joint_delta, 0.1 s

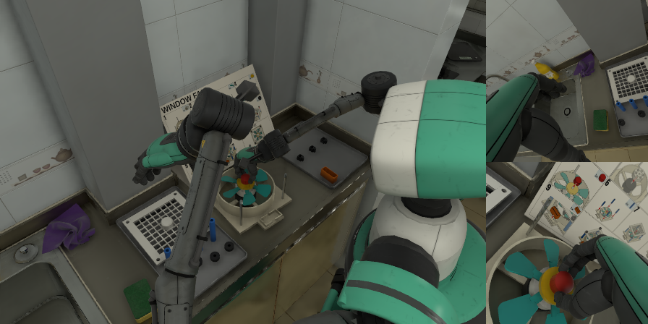R joints 91 60 -102 117 42 -72 90, 505 -218 874, 0 2 -100, 94 -34 -1, 24, tips 13 27 124, 23 67 125, 6 66 125, -10 42 56, -22 41 52. L joints 107 49 -50 114 81 -114 57, 423 172 1247, 0 0 -100, -100 0 0, 96, tips 15 12 123, 21 -106 124, 4 -106 125, -13 -107 122, -28 -104 102. Torso joints 253. Base. Camera 110 507 1719, 36 -63 -69, -87 -49 1

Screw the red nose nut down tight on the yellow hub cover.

R490397521433547302740485t503513497i500495499m500494498r500500500l501499500 L500500500499500500499500 B500500500
